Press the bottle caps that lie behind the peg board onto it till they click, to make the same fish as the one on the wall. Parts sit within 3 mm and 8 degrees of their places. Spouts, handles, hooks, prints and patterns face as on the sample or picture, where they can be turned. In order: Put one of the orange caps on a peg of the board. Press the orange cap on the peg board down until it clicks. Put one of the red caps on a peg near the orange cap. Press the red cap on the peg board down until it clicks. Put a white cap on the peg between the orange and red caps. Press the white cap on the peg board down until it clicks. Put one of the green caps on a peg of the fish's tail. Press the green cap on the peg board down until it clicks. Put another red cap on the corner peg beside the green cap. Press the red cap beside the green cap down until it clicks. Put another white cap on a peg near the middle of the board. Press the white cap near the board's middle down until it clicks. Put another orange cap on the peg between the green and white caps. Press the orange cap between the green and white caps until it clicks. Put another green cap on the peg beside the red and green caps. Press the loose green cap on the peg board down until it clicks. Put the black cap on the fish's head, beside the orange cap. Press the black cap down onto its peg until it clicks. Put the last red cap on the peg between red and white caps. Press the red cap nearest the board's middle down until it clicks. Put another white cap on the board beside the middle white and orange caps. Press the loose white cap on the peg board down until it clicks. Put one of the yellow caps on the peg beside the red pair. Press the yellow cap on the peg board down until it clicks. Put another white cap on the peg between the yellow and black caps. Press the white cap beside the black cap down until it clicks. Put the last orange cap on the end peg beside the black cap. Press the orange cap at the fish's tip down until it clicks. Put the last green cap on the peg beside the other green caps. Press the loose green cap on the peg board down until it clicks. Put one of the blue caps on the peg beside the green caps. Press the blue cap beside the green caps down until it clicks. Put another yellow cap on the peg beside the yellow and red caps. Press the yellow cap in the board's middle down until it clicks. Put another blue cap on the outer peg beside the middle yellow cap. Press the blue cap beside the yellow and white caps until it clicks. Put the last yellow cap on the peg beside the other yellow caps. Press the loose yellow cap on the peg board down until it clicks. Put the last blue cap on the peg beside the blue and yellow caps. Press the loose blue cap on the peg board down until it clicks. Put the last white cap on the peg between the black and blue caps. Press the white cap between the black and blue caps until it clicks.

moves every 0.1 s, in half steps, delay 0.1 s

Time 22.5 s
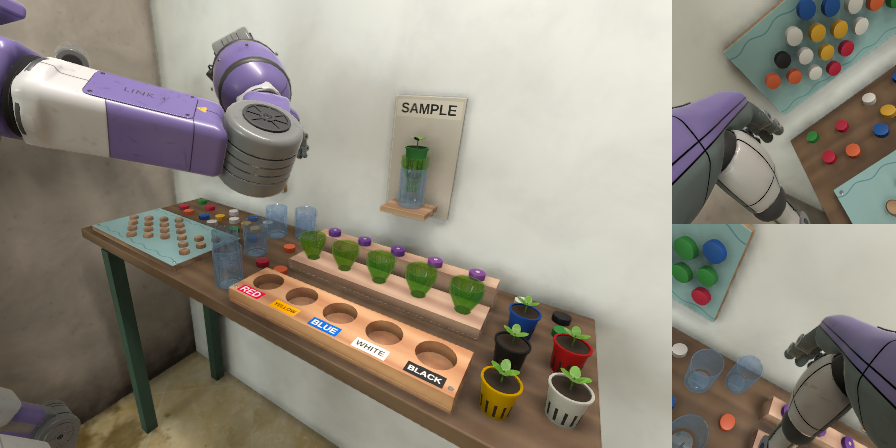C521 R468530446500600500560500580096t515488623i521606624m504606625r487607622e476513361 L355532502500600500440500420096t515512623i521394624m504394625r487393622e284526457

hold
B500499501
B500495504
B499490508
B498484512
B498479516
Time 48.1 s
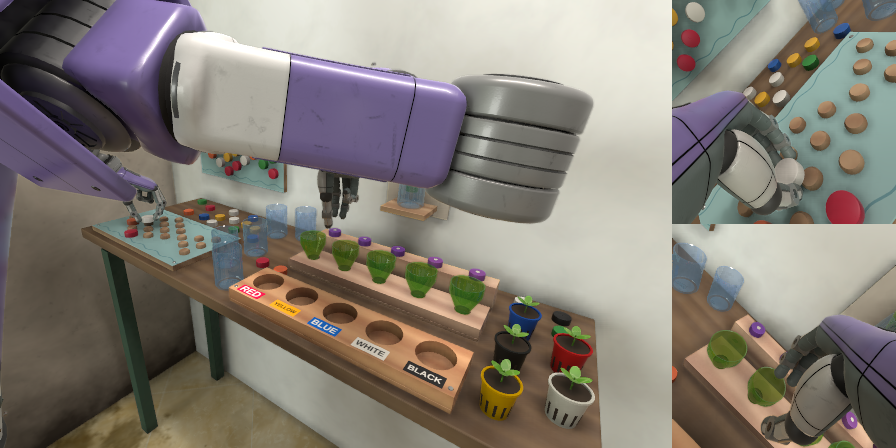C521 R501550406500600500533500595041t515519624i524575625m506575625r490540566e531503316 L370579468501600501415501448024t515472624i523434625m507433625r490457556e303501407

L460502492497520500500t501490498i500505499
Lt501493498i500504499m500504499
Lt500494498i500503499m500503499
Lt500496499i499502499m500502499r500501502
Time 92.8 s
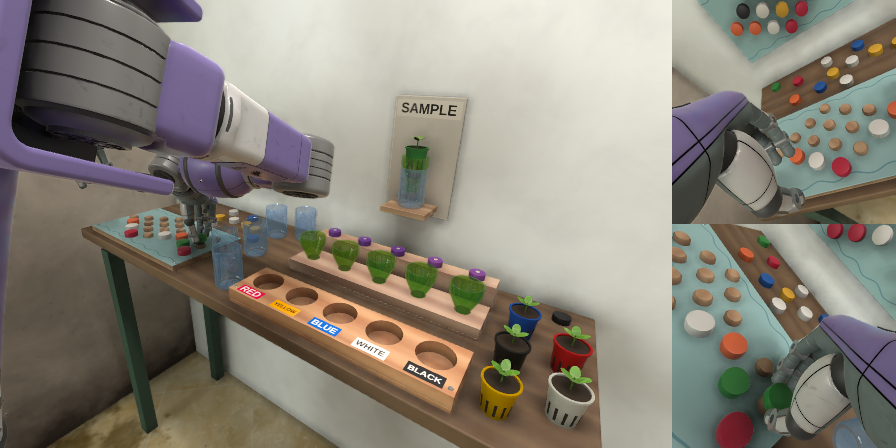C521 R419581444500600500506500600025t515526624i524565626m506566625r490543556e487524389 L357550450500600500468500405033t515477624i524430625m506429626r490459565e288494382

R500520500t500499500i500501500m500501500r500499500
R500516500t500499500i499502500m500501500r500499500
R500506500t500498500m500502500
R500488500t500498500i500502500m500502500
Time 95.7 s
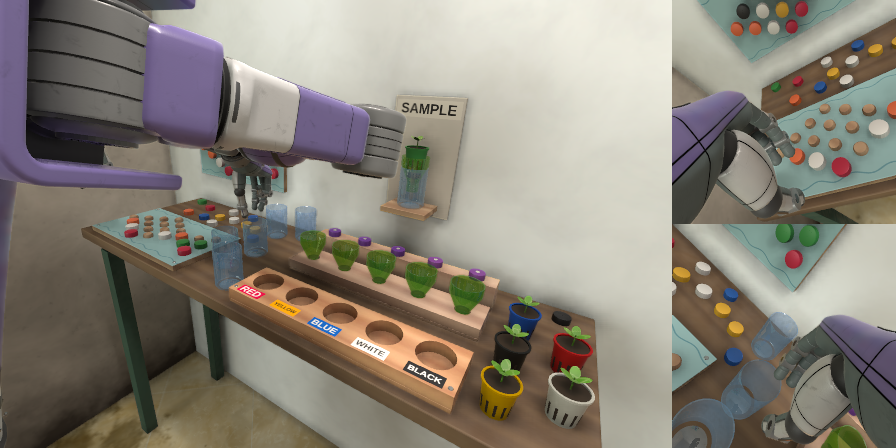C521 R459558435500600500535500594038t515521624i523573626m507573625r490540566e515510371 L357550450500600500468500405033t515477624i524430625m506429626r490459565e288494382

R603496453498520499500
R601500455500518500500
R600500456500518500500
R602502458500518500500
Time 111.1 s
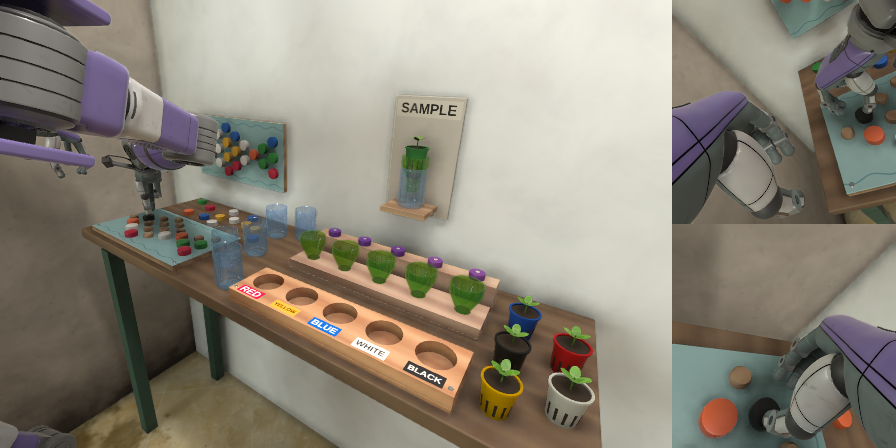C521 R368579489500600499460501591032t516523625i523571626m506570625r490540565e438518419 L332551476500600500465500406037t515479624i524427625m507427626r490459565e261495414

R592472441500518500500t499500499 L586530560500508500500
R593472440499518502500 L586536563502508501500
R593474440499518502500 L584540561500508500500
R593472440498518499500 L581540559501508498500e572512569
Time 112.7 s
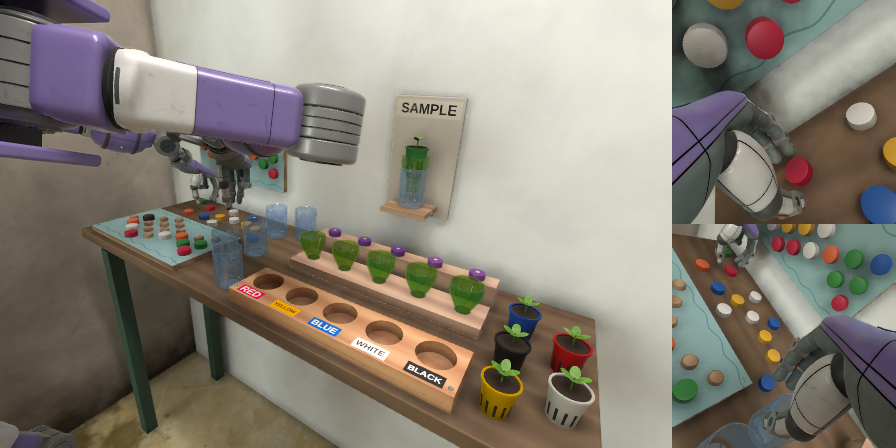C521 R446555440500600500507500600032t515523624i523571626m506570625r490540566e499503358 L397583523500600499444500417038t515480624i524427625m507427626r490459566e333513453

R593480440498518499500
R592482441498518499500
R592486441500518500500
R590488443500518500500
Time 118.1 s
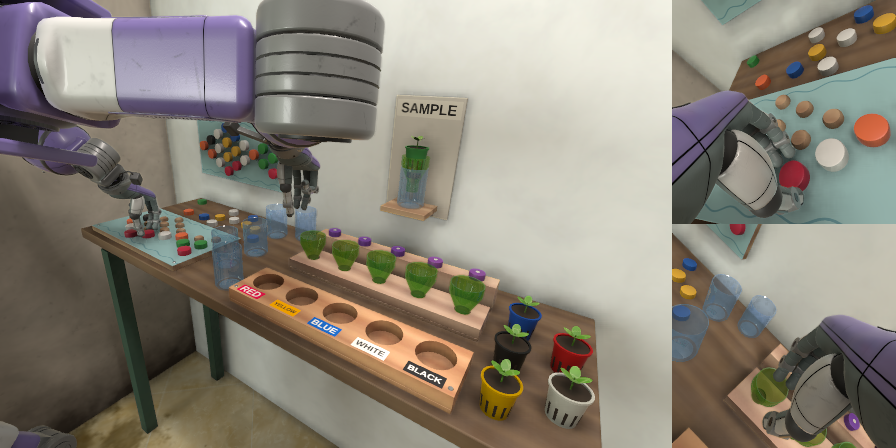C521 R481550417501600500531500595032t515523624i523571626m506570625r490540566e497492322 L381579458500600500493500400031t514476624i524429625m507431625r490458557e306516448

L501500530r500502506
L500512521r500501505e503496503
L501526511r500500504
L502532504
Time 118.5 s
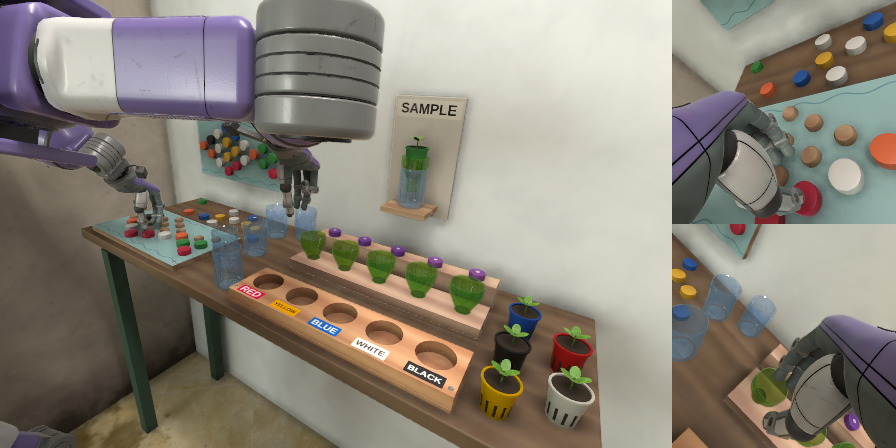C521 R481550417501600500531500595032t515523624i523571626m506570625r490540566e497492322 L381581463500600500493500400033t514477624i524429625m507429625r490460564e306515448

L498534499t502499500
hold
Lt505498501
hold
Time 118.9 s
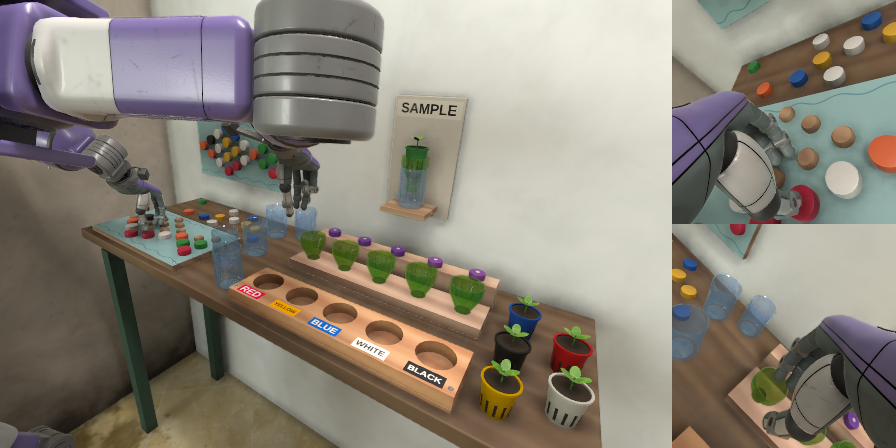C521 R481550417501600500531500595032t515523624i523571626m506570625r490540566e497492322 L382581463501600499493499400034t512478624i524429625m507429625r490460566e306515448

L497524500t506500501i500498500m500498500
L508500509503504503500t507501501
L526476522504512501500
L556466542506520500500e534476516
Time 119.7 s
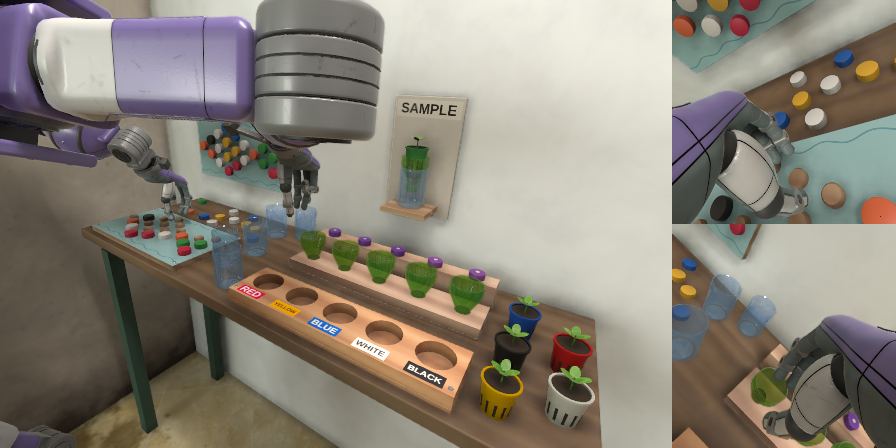C521 R481550417501600500531500595032t515523624i523571626m506570625r490540566e497492322 L398576476500600500472500404037t516479625i524427625m507427625r490460566e319511452

L583512566500526500500
L585518564501526498500e577504502
L582522561501526498500e581506498
L567524554501524498500e570510494
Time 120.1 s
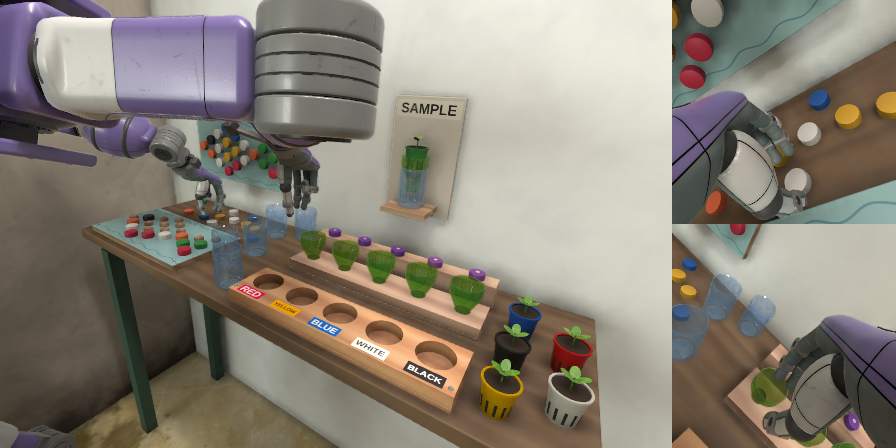C521 R481550417501600500531500595032t515523624i523571626m506570625r490540566e497492323 L416579490499600499455499411037t515479625i524427625m507427625r490460566e335512453

L549520539501520498500e555512491
L526514519501512498500e529508493
hold
hold
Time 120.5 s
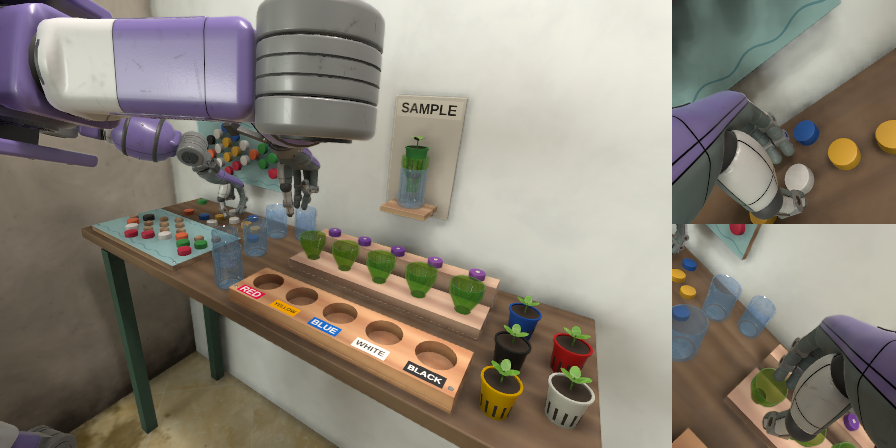C521 R481550417501600500531500595032t515523624i523571626m506570625r490540566e497492322 L425583497500600500444500417037t515479625i524427625m507427625r490460566e343513452

hold
L500512500
L499524502t500497500i500503500m500503500
L500526500t500494500i500505500m500505500
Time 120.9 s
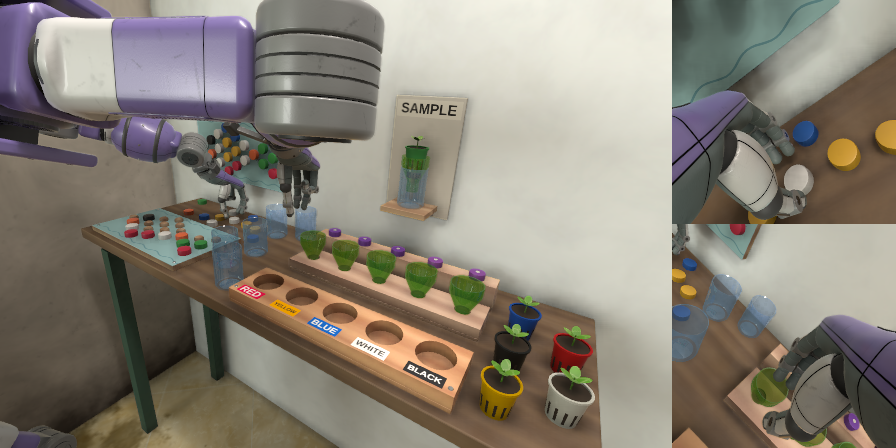C521 R481550417501600500531500595032t515523624i523571626m506570625r490540566e497492322 L425584497500600500444500417037t515479625i524427625m507427625r490460566e343514451

L500520500i500505500m500505500
Lt500499500i500501500m500501500
Lt500495499i499503499m499503499
Lt500490498i499505499m499505499r500500497
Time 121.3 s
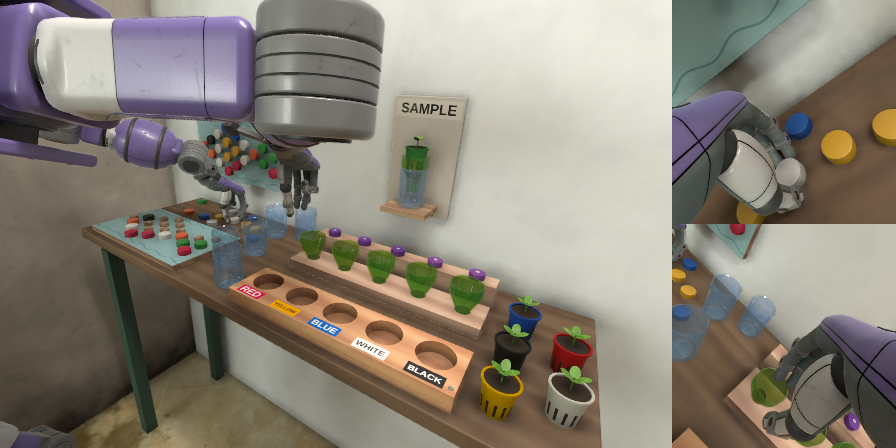C521 R481550417501600500531500595032t515523624i523571626m506570625r490540566e497492322 L425588497500600500444500417027t516474624i524432625m506432625r490460566e344516451

L497498497t500488497i499506499m500506498
L489488488500506500500r500500497
L478474473500516500500i500506498m500506498r500500497
L461472454500524500500
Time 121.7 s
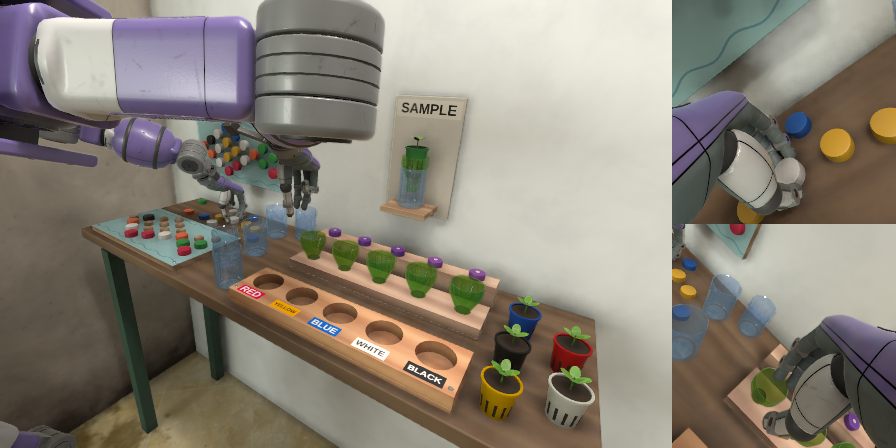C521 R481550417500600500531500595032t515523624i523571626m506570625r490540566e497492322 L423585494500600500440500420024t515472624i524433625m506433625r490459562e339514452

L444474434500530500500i499506499r500500497e410474510
L436480424499534502500e405474503
L433480422499534502500r500499497e408476498
L435486422497534500500e413480492
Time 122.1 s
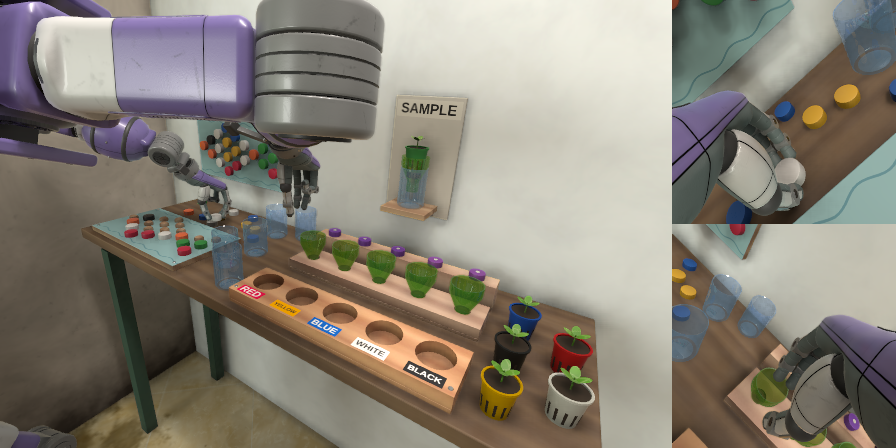C521 R481550417501600500531500595032t515523624i523571626m506570625r490540566e497492322 L412580482500600501425500433024t515472624i524434625m506434625r490459559e320510453

L436490424497534500500e421482488
L448496438497530500500r500499499e437484488
L461502454499524502500e457488489
L479502475500514500500
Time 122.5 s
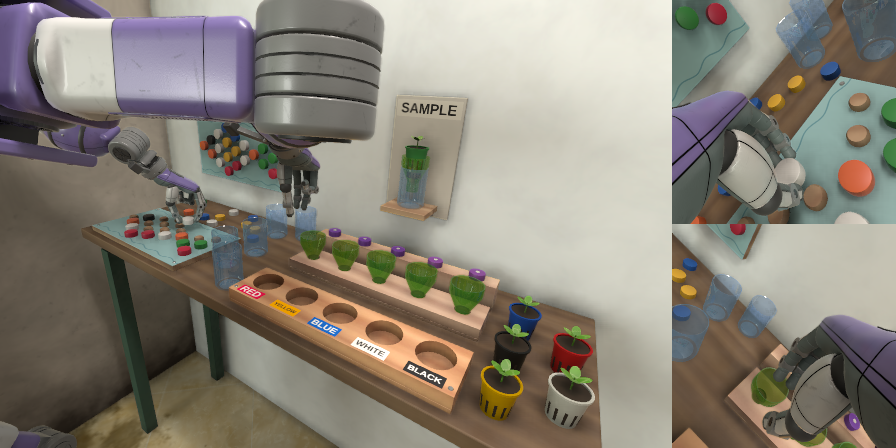C521 R481550417501600500531500595032t515523624i523571626m506570625r490540566e497492322 L399579466500600500412500453024t515472624i524434625m506434625r490458557e306507450

hold
L500502497497502500500
hold
hold
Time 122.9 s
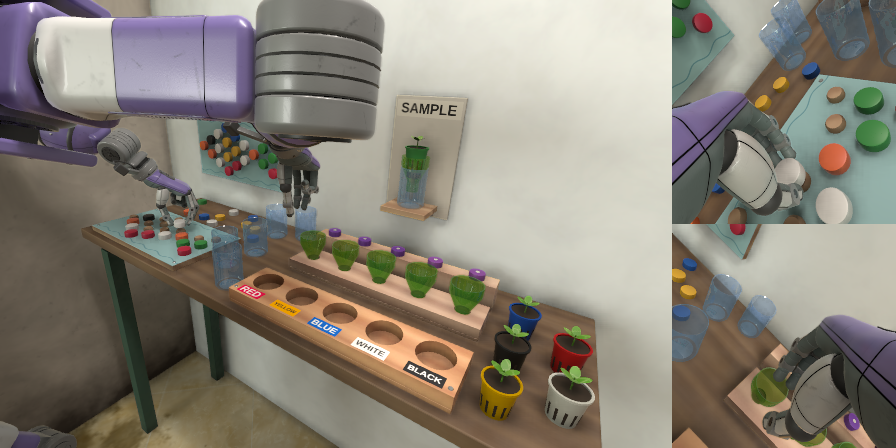C521 R481550417501600500531500595032t515523624i523571626m506570625r490540566e497492322 L398579465500600500410500456024t515472624i524434625m506434625r490458556e305506450

L499508502
L499518502t501492498i500504499m500504499r500499499
L500522500t500497500i500501500m500501500r500499500
L500520500t500501500i500499500m500499500r500501500
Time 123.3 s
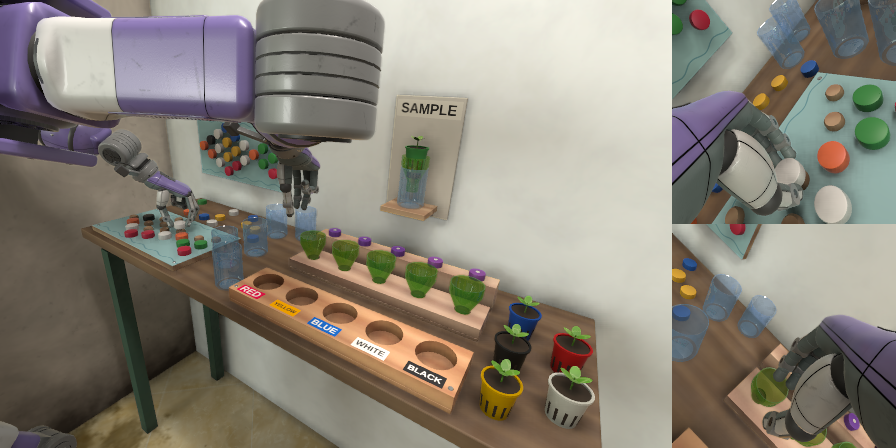C521 R481550417501600500531500595032t515523624i523571626m506570625r490540566e497492322 L398581465500600500410500456024t515473624i524434626m506434625r490457556e305508450

L500514500t500501500i500499500m500499500r500501501
Lt500502500i500498500m500498500
L500488500t500502500i500497500m500498500
L504474501t500502500m500498500
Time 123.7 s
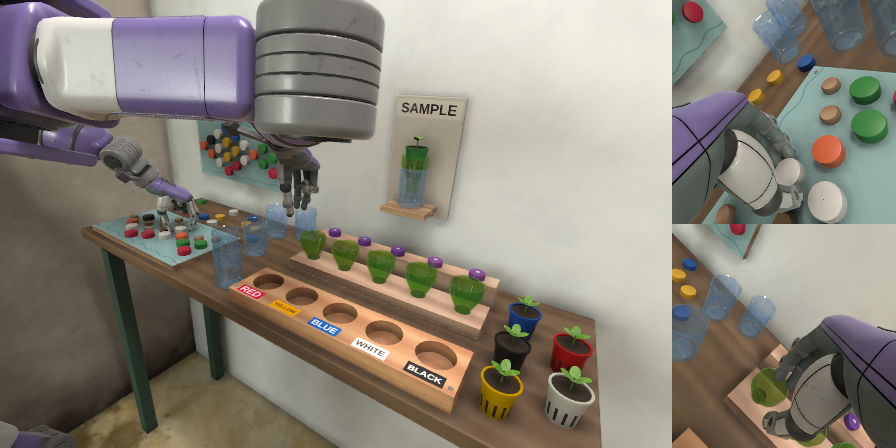C521 R481550417501600500531500595032t515523624i523571626m506570625r490540566e497492322 L398583465500600500410500456028t515475624i524431626m506432625r490458557e306509450

L515474507r500501503
L528484513t500501500m500499500r500501505
L528500513m500499500r500502506
L519512511t500501500r500501505
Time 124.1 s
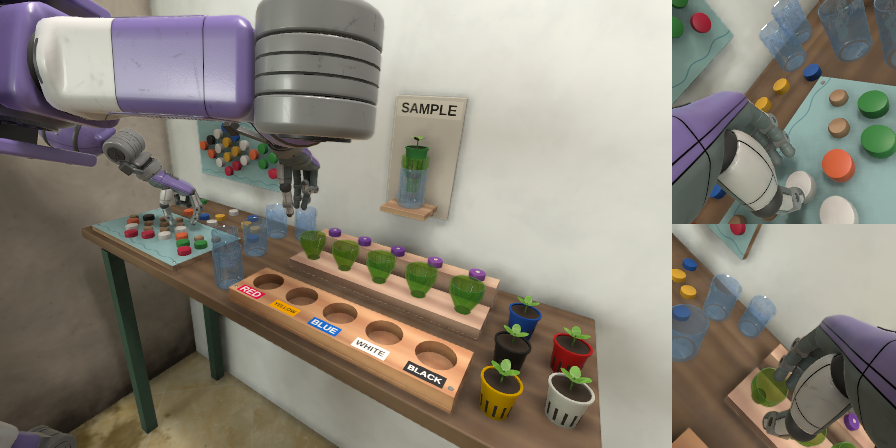C521 R481550417501600500531500595032t515523624i523571626m506570625r490540566e497492322 L402579467500600500410500456032t515476624i524429626m506430625r490459561e309507451

L509526505r500500504
L502534501
L497534497
hold
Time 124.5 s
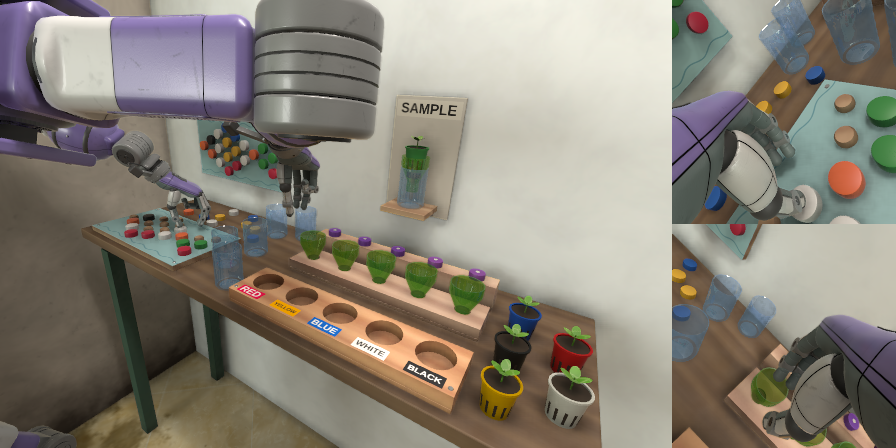C521 R481549417501600500531500595032t515523624i523571626m506570625r490540566e497492323 L404581468500600500410500456034t514479624i524429626m506429625r490459566e312508451

Lt501498501
Lt502497501
L497526500t502499501i500498500m500498500e498510499
L506504508e506496502
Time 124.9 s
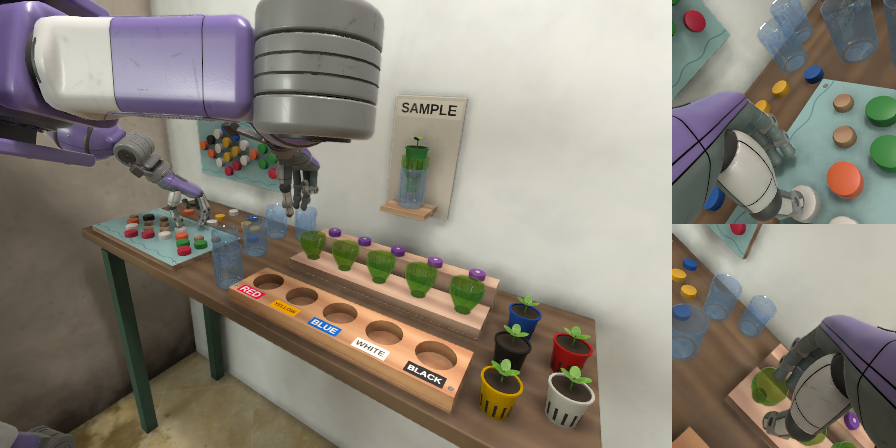C521 R481550417501600500531500595032t515523624i523571626m506570625r490540566e497492323 L404581468499600499410499456035t514479624i524429626m506429625r490459566e312507452

L520480517t502500501m500498500
L548474533
L570484544
L582500551t499501500
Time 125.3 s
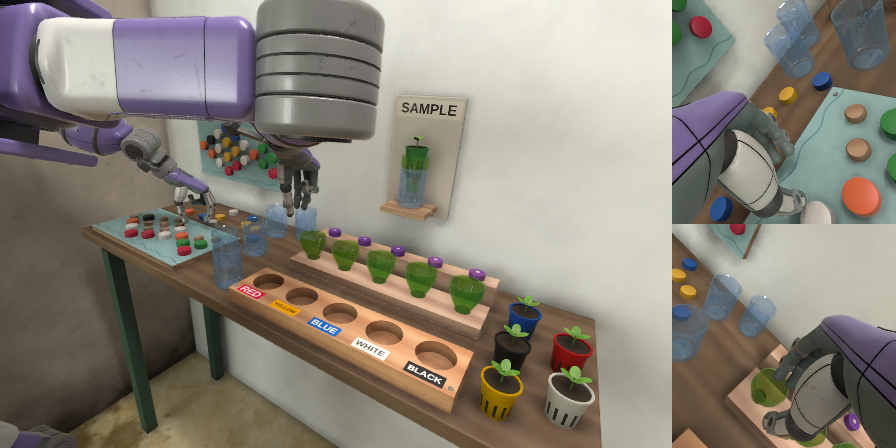C521 R481550417501600500531500595032t515523624i523571626m506570625r490540566e497492322 L413578474500600499410499456037t516479625i524427626m506427625r490459566e321506454

L581512553
L578518550
L575520548
L560518541
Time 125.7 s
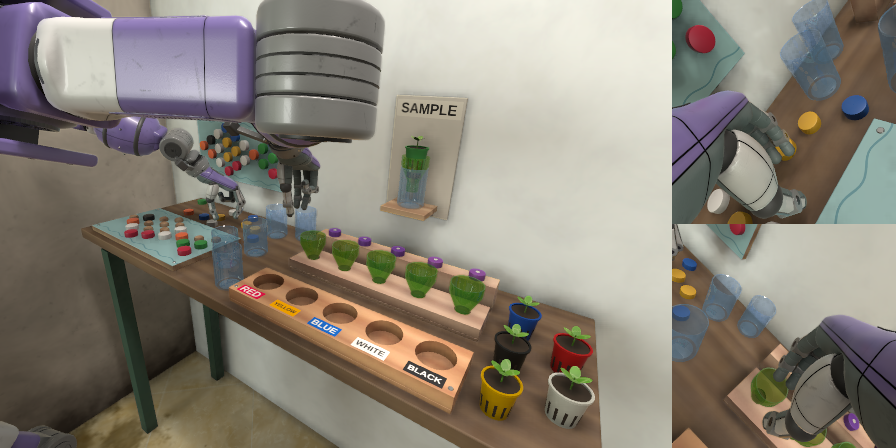C521 R481550417501600500531500595032t515523624i523571626m506570625r490540566e497492323 L428580484500600499410499456037t515479625i524427626m506427625r490459566e341510453

L547514532
L524508518
L508504506
hold
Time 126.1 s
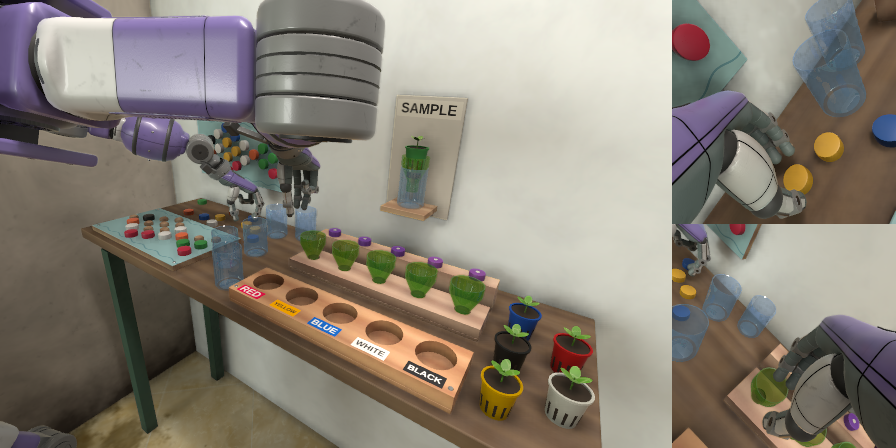C521 R481550417501600500531500595032t515523624i523571626m506570625r490540566e497492323 L436583489500600499410500456037t515480625i524427626m506427625r490459566e349512451

hold
L501512498
L500524500t500495500i500504500m500503500e508506496
L500524500t500493500i500506500m500505500
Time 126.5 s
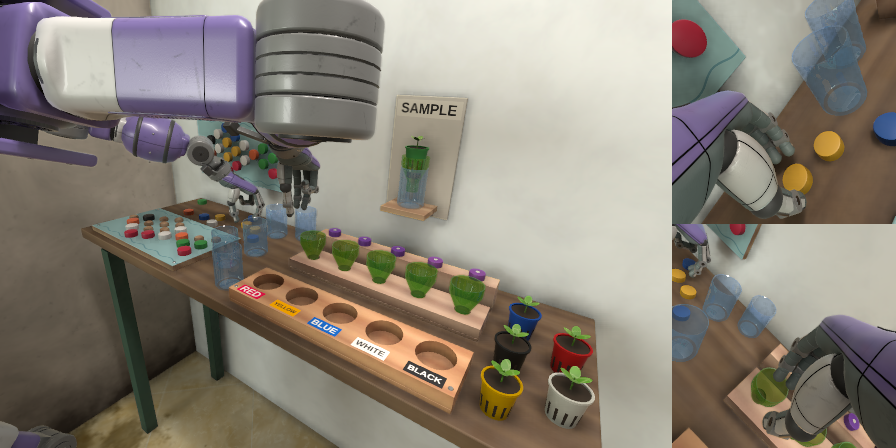C521 R481550417501600500531500595032t515523624i523571626m506570625r490540566e497492322 L436586489500600500410500456033t515477625i524430626m506429625r490459566e350513450

L500516500i500506500m500505500
L500510500t500496499i500502499m500501499
Li500502500m500503500
L500502500
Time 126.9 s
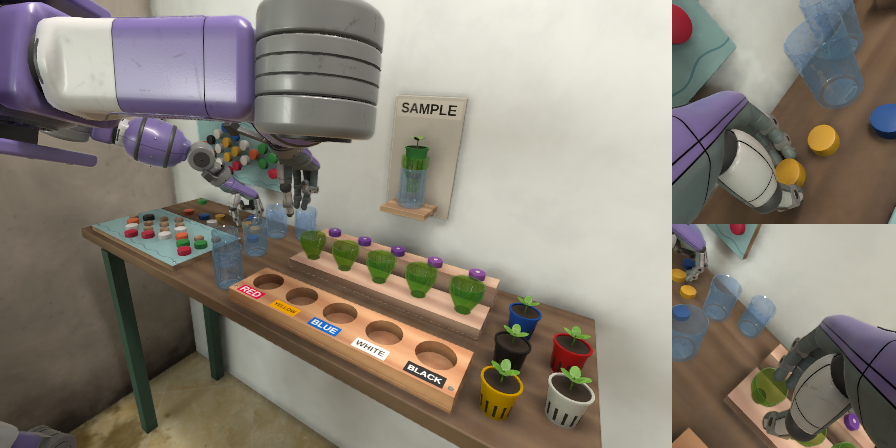C521 R481550417501600500531500595032t515523624i523571626m506570625r490540566e497492322 L436588489500600500410500456026t515473624i524433626m506432625r490459566e351514450

L498498499t500496499i499502500m500501500
L484486494t501491498i499504499m500502499r500500498
L468474488r500500497
L440470478m500503498
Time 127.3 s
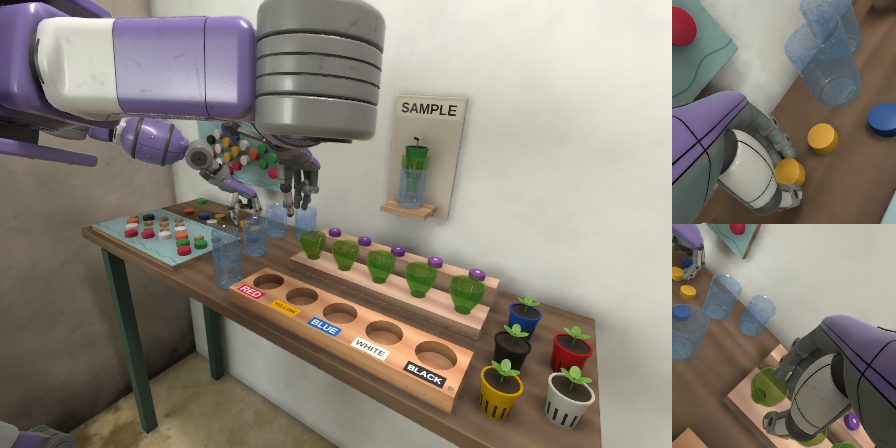C521 R481550417501600500531500595032t515523624i523571626m506570625r490540566e497492322 L433585488500600500410500456024t515472624i524433626m506432625r490459564e346512451

L417476469t501491498i499505498m500504498r500500497
L405480467t501490498i499506498r500500497
L404486465t501489498m500504499e398478503
L402488464r500499497e397478494
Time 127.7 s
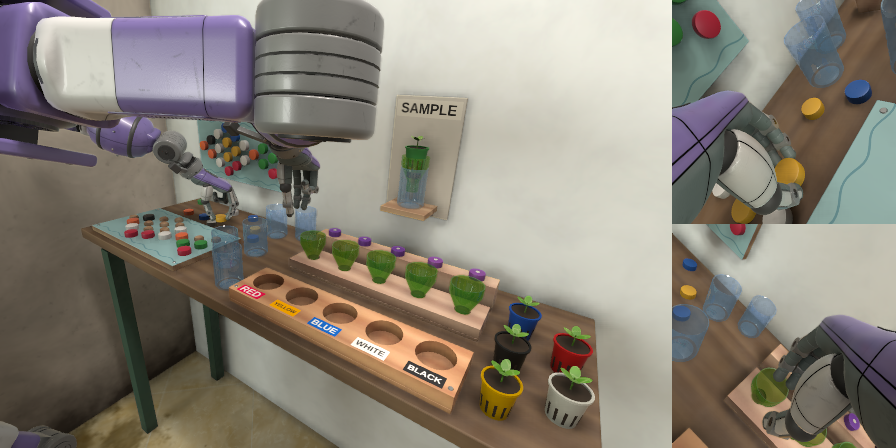C521 R481550417500600500531500595032t515523624i523571626m506570625r490540566e497492322 L412580480500600500410501456024t515472624i524434625m506432625r490459560e324506454

L403490462t501489497e399484486
L400492463t501490497r500499497e400488478
L400496463e404490471
L402498464e406490465
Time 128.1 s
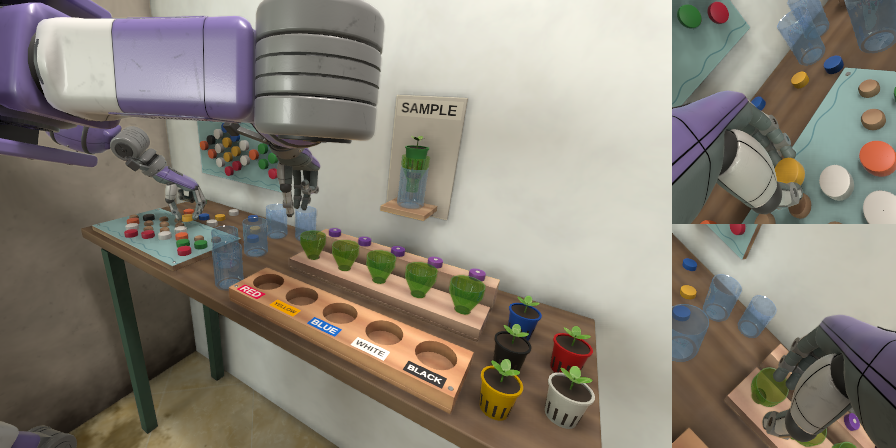C521 R481550417500600500531500595032t515523624i523571626m506570625r490540566e497492322 L391578472500600500410501456024t515472624i524434625m506432625r490458557e303504449

L406500465r500499499e413490460
L425504471
L442504479
L471504488
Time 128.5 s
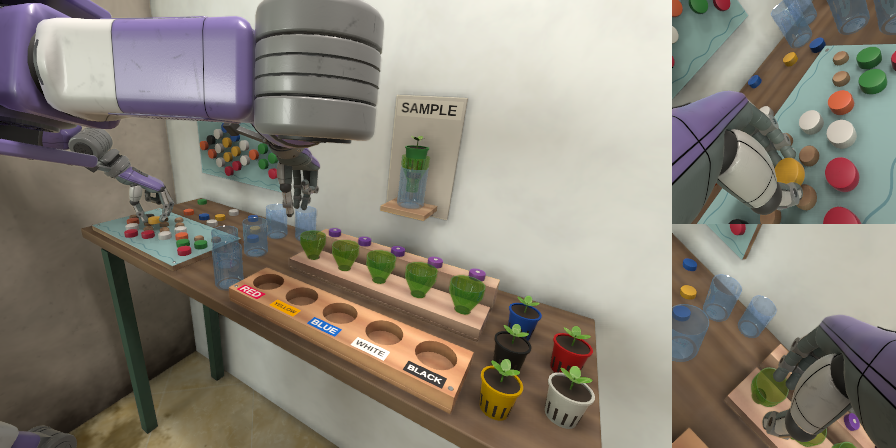C521 R481550417501600500531500595032t515523624i523571626m506570625r490540566e496492322 L377579467500600500410500456024t515472624i524434625m506432625r490457556e287502442

hold
L500500500
hold
L500502500
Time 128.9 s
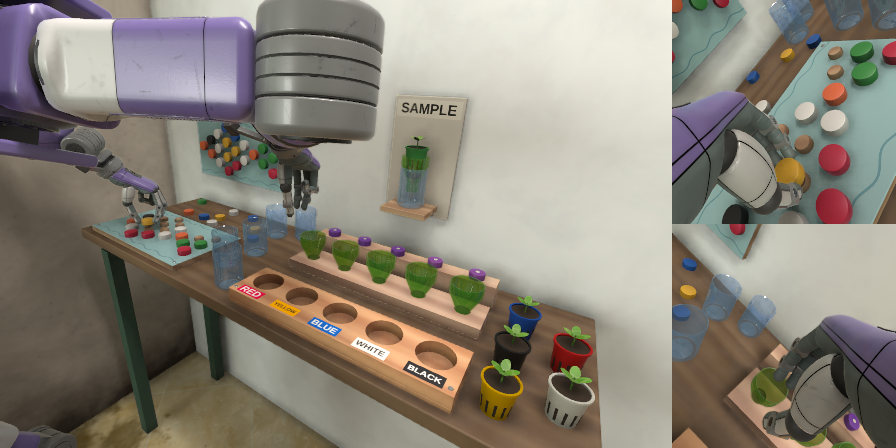C521 R481550417501600500531500595032t515523624i523571626m506570625r490540566e497492322 L376579467500600500410500456024t515472624i524434625m506432625r490457556e286502441

L500510500
L500516500t500492498i500504499
L500520500t500497500i500501500m500501500
L500520500t500501500i500499500m500499500
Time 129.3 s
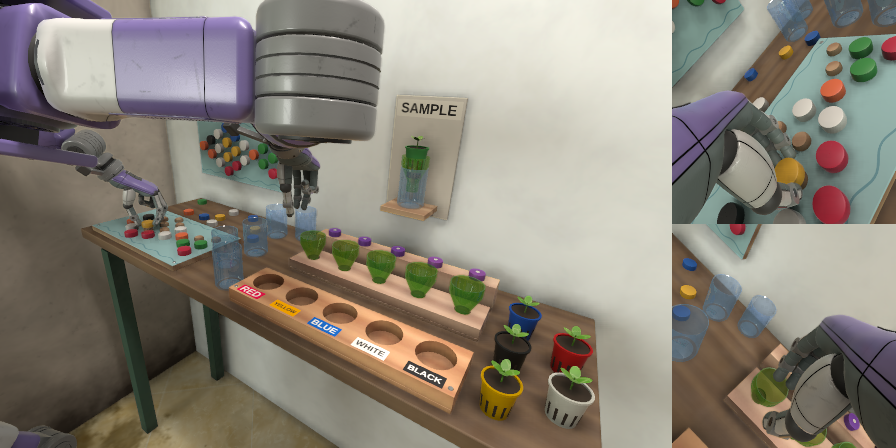C521 R481550417501600500531500595032t515523624i523571626m506570625r490540566e497492322 L376582466500600500410500456025t514472624i524433625m506432625r490457556e287504441

L498514499t500501500i500499500m500499500
L499504502t500502500i500498500m500498500
L499486502t500502500i500497500m500497500
L503474503m500498500
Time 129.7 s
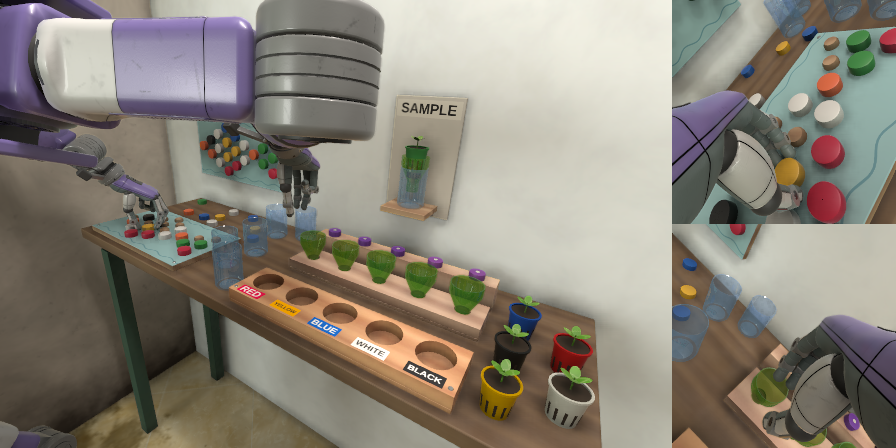C521 R481550417501600500531500595032t515523624i523571626m506570625r490540566e497492322 L376583467500600500410500456029t514474624i524431625m506430625r490457556e287504441

L515476507t500502500m500500499r500501503
L528486513m500501500r500502506
L528498513t501502500r500502507
L521512510m500500501r500501505
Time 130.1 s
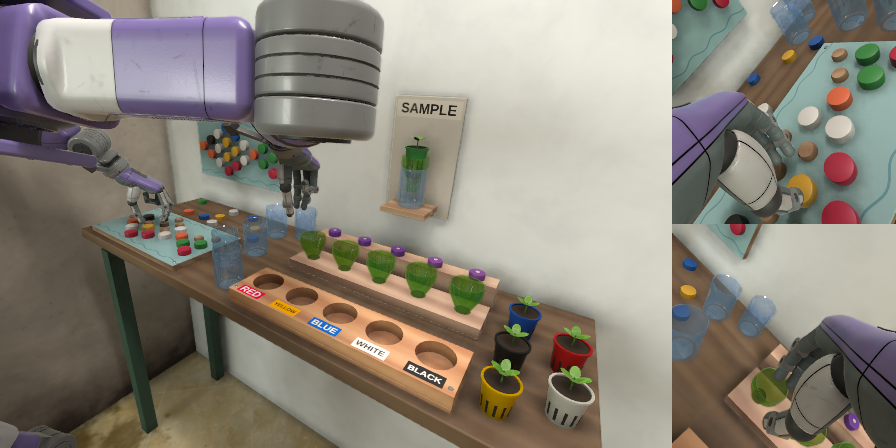C521 R481550417501600500531500595032t515523624i523571626m506570625r490540566e497492322 L380579469500600500410500456032t515476624i524429625m506430625r490459562e290503443

L510526503r500501504
L503534500e512514505
L497534497t500498500e504510501
hold
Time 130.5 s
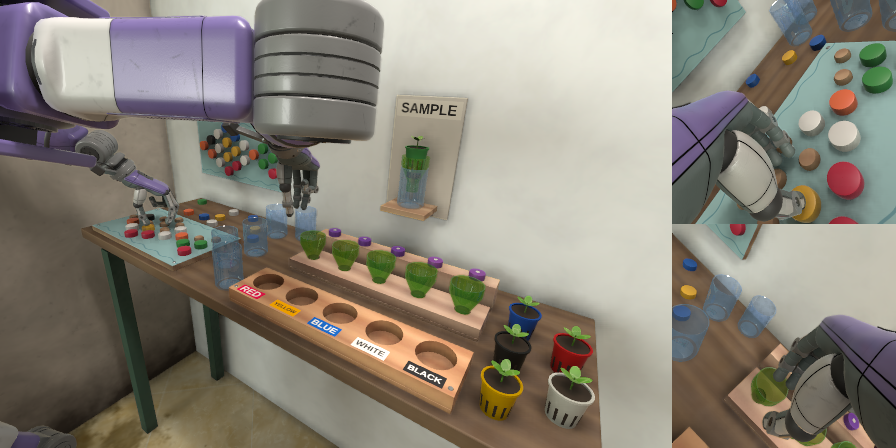C521 R481550417501600500531500595032t515523624i523571626m506570625r490540566e497492322 L382581469500600500410500456035t514480624i524429625m506429626r490460566e293504445

Lt501497501
Lt502496501
L494526500t502498501i500498500m500497500
L502504507501504498500
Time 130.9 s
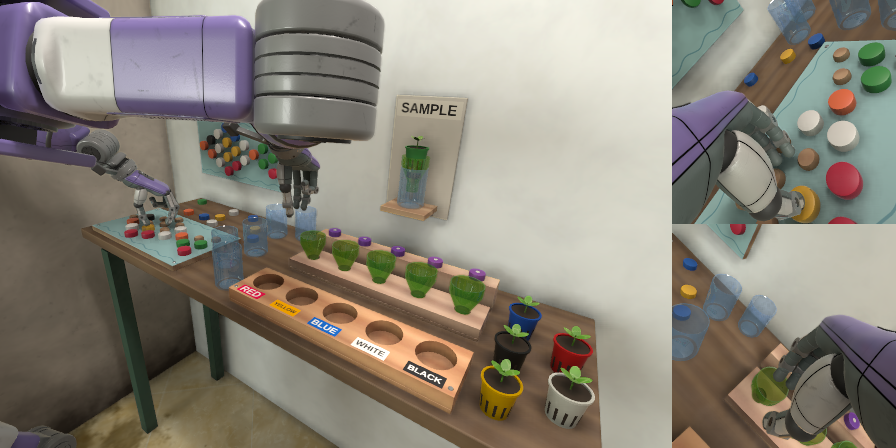C521 R481550417501600500531500595032t515523624i523571626m506570625r490540566e497492323 L382581469498600499410498456036t514479624i524428625m506428626r490460566e293503445

L515480516503508497500m500498500
L544474532504514495500
L563484543503522497500t500501500
L572502548500524500500
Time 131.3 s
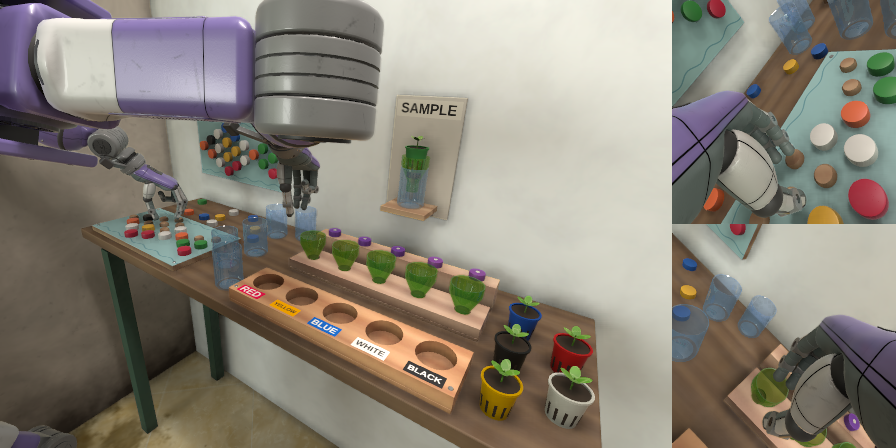C521 R481550417501600500531500595032t515523624i523571626m506570625r490540566e497492322 L390578475499600500406499466036t516478625i524427625m506427626r490460566e301501449

L575510553500522500500
L574518552501522498500
L569520548501522498500
L554518538501520498500
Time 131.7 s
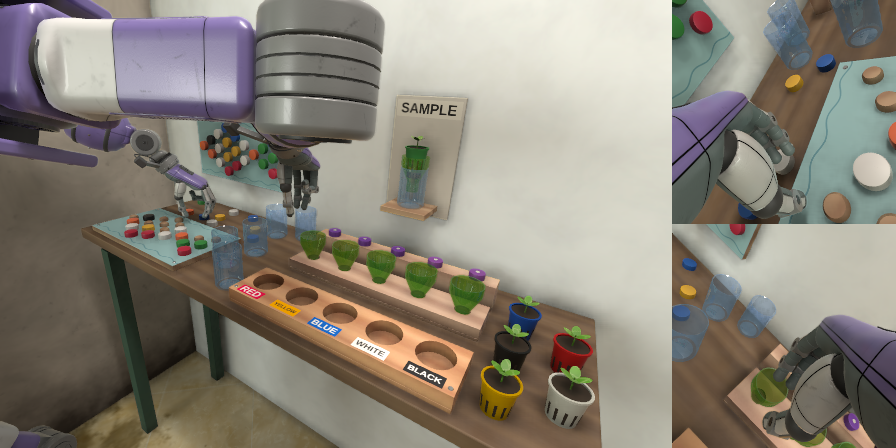C521 R481550417501600500531500595032t515523624i523571626m506570625r490540566e497492322 L407581487500600500401500483037t515479625i524427625m506427626r490460566e319506453

L539514528501516498500
L521510515
hold
hold
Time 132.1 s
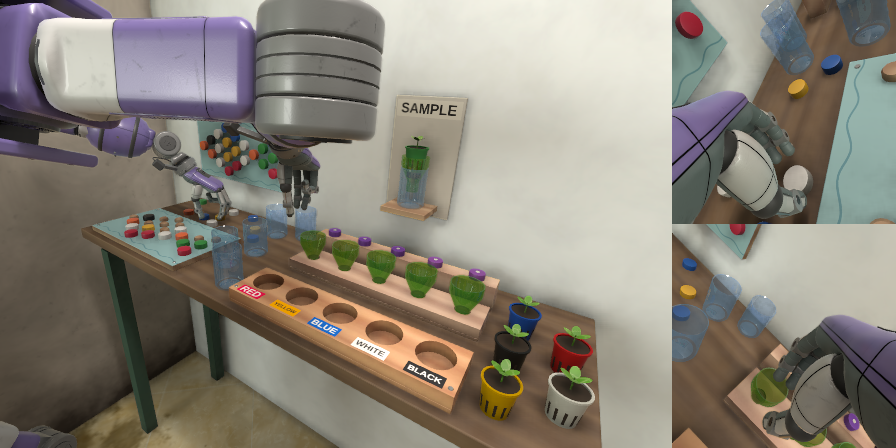C521 R481550417501600500531500595032t515523624i523571626m506570625r490540566e497492322 L411583490500600500401500488037t515479625i524427625m506427626r490460566e327511453

L497500500500502500500
hold
L500500500500500500500
hold
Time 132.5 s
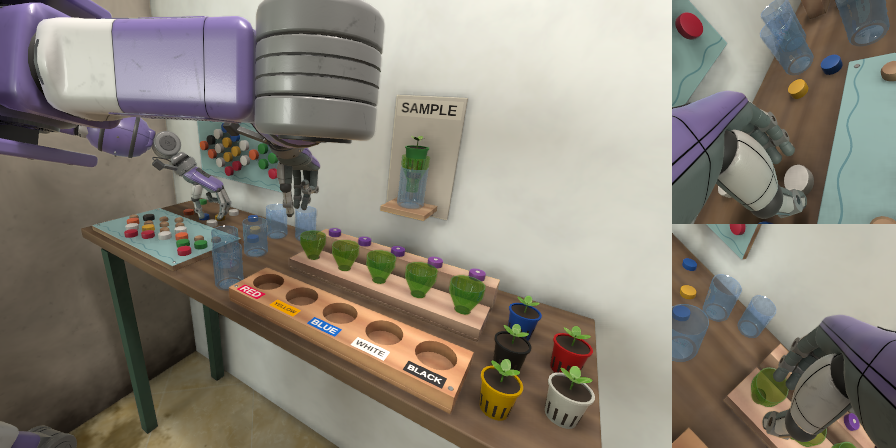C521 R481550417501600500531500595032t515523624i523571626m506570625r490540566e497492322 L411583490500600500401500489037t515479625i524427625m506427626r490460566e327511453

hold
L500512500
L500524500t500496500i500503500m500503500
L501524498t500493500i500505500m500506500
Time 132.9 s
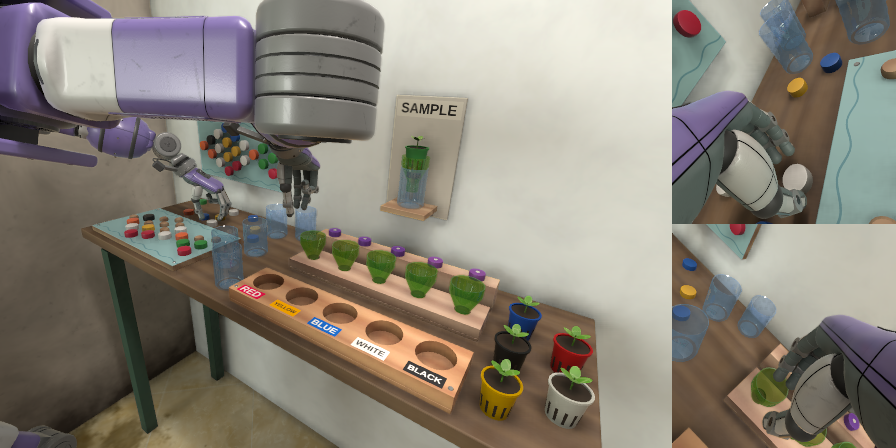C521 R481550417501600500531500595032t515523624i523571626m506570625r490540566e497492322 L410586490500600500401500489033t515477625i524429625m506429626r490460566e327513453

L500516500i500505500e506502500
L500510500t500497499i500502500m500502499
Lt500493498i499503499m500503499r500499499
Lt500489497i499505499m500505498r500500497
